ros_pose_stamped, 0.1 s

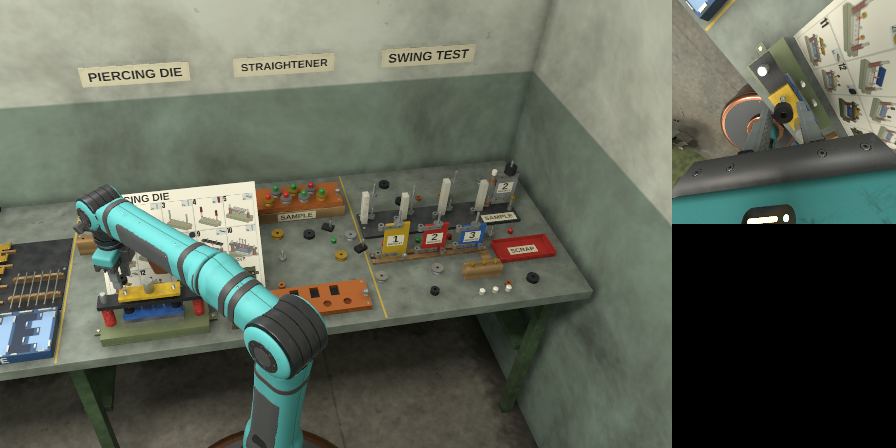R 396 312 188, 1 0 -100, 96 -30 1, 35. Base. Camera -685 -33 1300, 74 -12 -67, -13 -99 3
pose: {position: {x: 0.3963, y: 0.3124, z: 0.1885}, orientation: {x: 0.805, y: 0.593, z: 0.002, w: 0.001}}
gripper: {position: 0.0346}
base: {forward: 0.0000, left: 0.0000, turn_left: 0.000}

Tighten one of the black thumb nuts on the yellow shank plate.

pose: {position: {x: 0.3963, y: 0.3129, z: 0.1883}, orientation: {x: 0.617, y: 0.787, z: 0.000, w: 0.000}}
gripper: {position: 0.0116}
base: {forward: 0.0000, left: -0.0002, turn_left: 0.000}
